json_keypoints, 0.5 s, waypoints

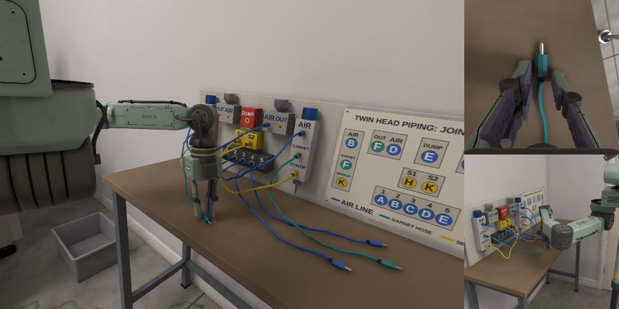R 549 21 27, -4 -12 -99, -94 35 0, 23. Base. Camera 166 -353 353, 76 58 -29, 63 -77 8
{"arm": {"points": [553.7, 34.8, 146.3, 569.0, 13.4, 27.2, 528.3, 28.5, 27.2]}, "base": [0.0, 0.0, 0.000]}

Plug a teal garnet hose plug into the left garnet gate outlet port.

{"arm": {"points": [553.2, 35.0, 138.5, 569.0, 13.7, 19.5, 528.1, 28.5, 19.3]}, "base": [0.0, -0.1, 0.000]}
